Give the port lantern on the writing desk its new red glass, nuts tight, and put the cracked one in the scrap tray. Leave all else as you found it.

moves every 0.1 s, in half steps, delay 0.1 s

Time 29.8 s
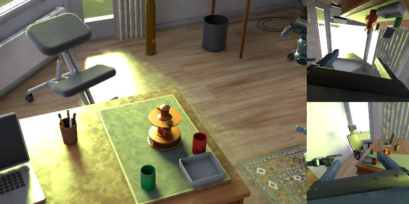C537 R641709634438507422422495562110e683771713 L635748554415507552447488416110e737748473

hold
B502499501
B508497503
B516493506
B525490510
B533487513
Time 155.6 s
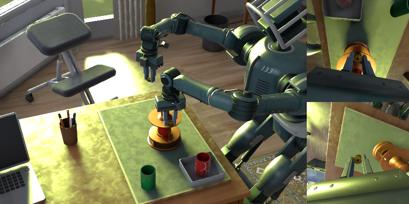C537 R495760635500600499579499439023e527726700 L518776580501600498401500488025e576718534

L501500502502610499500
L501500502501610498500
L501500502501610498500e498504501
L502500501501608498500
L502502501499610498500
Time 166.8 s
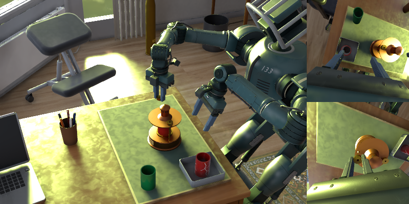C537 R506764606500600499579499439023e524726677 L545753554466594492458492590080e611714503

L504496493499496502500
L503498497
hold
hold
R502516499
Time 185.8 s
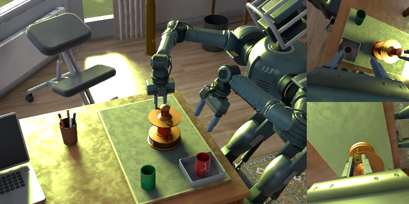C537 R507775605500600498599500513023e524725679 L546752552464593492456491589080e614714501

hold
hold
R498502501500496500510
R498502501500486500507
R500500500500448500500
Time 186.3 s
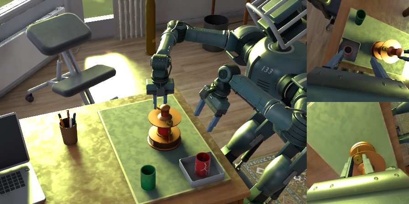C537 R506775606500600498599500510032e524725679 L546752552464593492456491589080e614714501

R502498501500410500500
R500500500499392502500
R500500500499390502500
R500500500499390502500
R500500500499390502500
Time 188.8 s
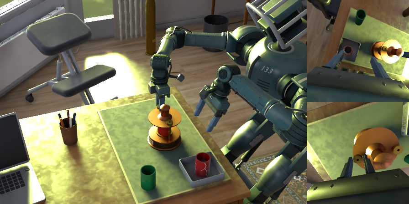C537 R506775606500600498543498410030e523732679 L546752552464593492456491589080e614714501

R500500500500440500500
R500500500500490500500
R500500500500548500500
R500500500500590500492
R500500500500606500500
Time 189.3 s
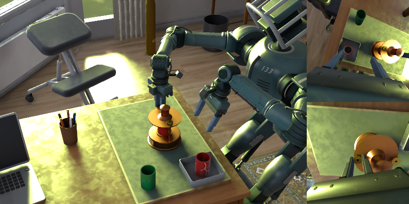C537 R506775606500600498553498415024e523731679 L546752552464593492456491589080e614714501

R500500500501610498500
R500500500501610498504
R500500500501610498500
R500500500501610498500
R500500500501610498500
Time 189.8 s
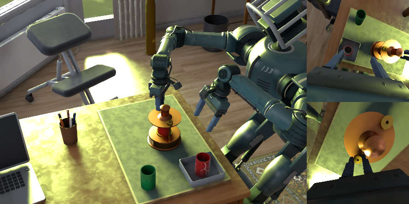C537 R506775606500600498454499411023e523731679 L546752552464593492456491589080e614714501

R500500500501610498500
R500500500501610498500e501488498
R500500500501610498500
R498500499501610498500
R498500499501610498500
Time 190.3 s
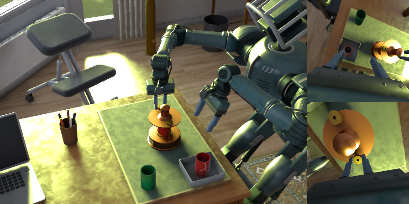C537 R507775606500600498400500495023e523729679 L546752552464593492456491589080e614714501

R498500499501610498500
R498500499501610498500
R498500499500610500500
R498500499500610500500
R498500499500610500500
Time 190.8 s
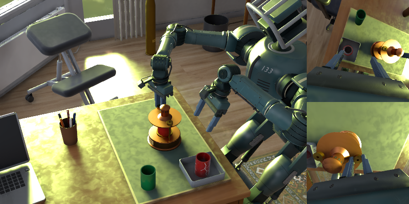C537 R507775606501600499446502584023e523729679 L546752552464593492456491589080e614714501

R498500499500610500500
R498500499500608500500
R498500501501610498500e502486501
R498500501501612498500
R498500501500610500500
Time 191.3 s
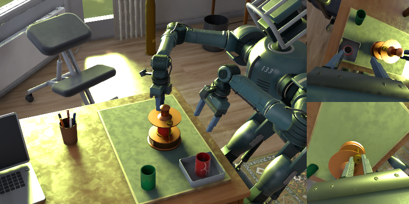C537 R507775606501600498545501589023e523727679 L546752552464593492456491589080e614714501

R498500501500610500500
R498500501501610498500
R498500501501602498500
R498500501500562500500
R498500501500522500500
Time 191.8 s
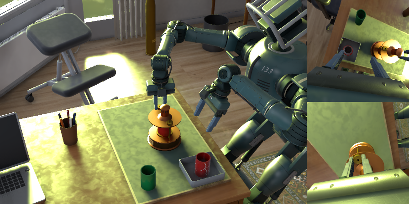C537 R507775605500600498599500513023e524725679 L546752552464593492456491589080e615714501

hold
hold
R499500502500496500510
R499500502500486500507
R499500502500452500500
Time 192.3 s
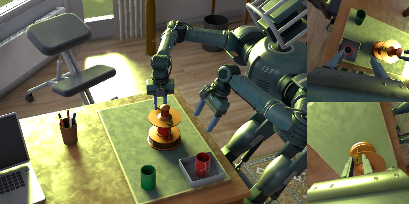C537 R506775606500600498599500511030e524725679 L546752552464593492456491589080e614714501

R500500500500416500500
R500500500500400500500
R500500500500396500500
R500500500499396502500
R500500500499398502500
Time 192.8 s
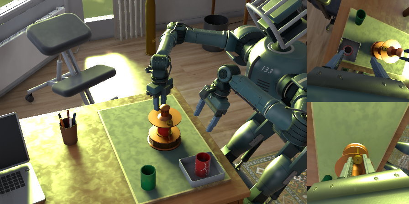C537 R506775606501600498560501580030e523727679 L546752552464593492456491589080e614714501

R500500500499398502500
R501500498500398500500
R500500500500396500500
R500500500499396502500
R500500500499398502500
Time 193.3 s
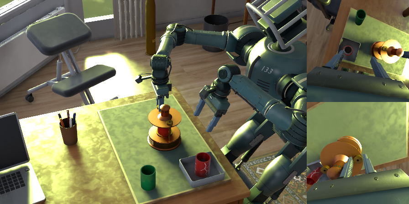C537 R506775606501600498466502594030e523728679 L546752552464593492456491589080e614714501

R500500500500398500500
R500500500500398500500
R500500500499398502500e500496500
R500500500499396502500
R500500500500396500500
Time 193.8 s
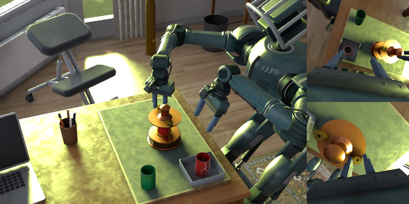C537 R506775606500600498403501525030e523729679 L546752552464593492456491589080e614714501

R500500500500398500500
R500500500500398500500
R500500500500396500500
R500500500499404502488
R500500500499444502500
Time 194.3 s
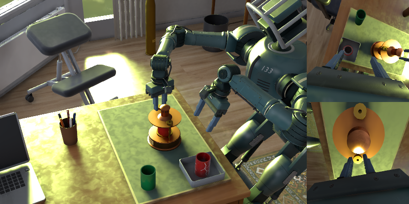C537 R506775606501600499425500434030e523730679 L546752552464593492456491589080e614714501

R500500500500492500500
R500500500501546498500
R500500500501586498500
R500500500501602498492
R498500499500602500500
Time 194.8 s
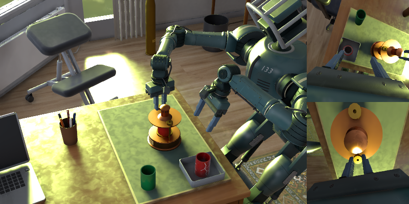C537 R506775606500600498410500457023e523731679 L546752552464593492456491589080e614714501

R498500499501602498500
R498500499501604498500e501492502
R498500499500604500500
R498500499500604500500
R498500499501606498500
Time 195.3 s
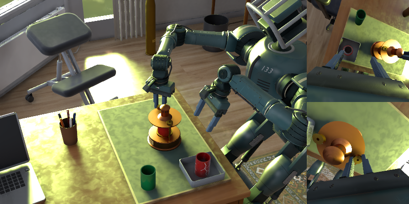C537 R507775606500600498409501542023e523729679 L546752552464593492456491589080e614714501

R498500499501604498500
R498500499500602500500
R498500499500604500500
R498500499500604500500e501492502
R498500499500600500500
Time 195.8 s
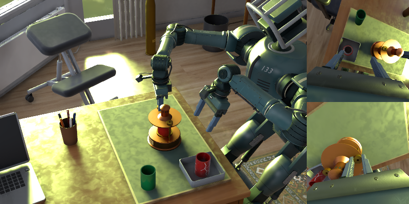C537 R507775606500600498495502600023e523728679 L546752552464593492456491589080e614714501

R498500499500578500500
R498500501500556500500
R498500501498546499500
R498500501498544499500
R498500499500544500500
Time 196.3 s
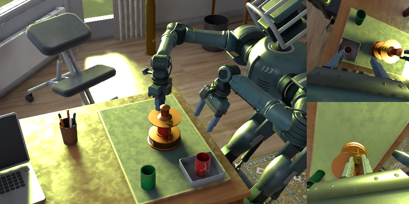C537 R507775606500600498555501583023e523727679 L546752552464593492456491589080e614714501

R498500499500544500500
R498500501500542500500
R498500501500544500500
R498500501501546498500
R498500501501544498500
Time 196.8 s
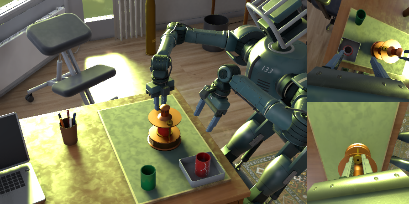C537 R507775606500600498584501555023e523727679 L546752552464593492456491589080e614714501

R500500500500484500500
R500500500499468502500
hold
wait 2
R500500500500498500510
R500500500500498500508
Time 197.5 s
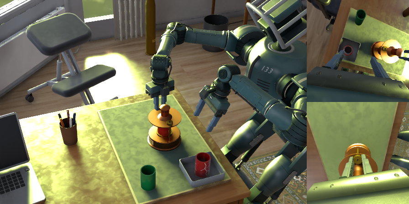C537 R506775606500600498583501556023e523727679 L546752552464593492456491589080e614714501

hold
hold
R500492500
R500474500
R501452504499498502500
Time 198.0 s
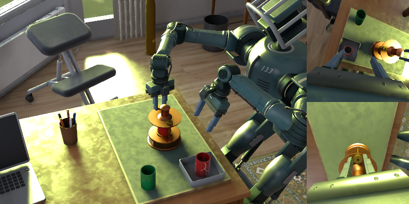C537 R506774606500600498582501557031e523727679 L546752552464593492456491589080e614714501

R500432513499494504500
R501432530498488508540
R502456549498478514540
R502476563497472518540
R502484568497470518538
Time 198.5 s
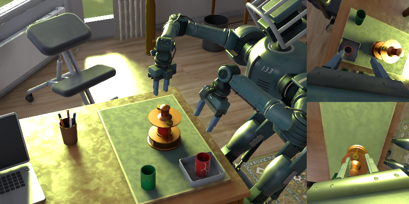C537 R507760614492600496574509567046e525720686 L546752552464593492456491589080e614714501

R502484568499472518500
R503482566499472518500
R502482568500472519500
R502482568502472520500
R504482564502472520500
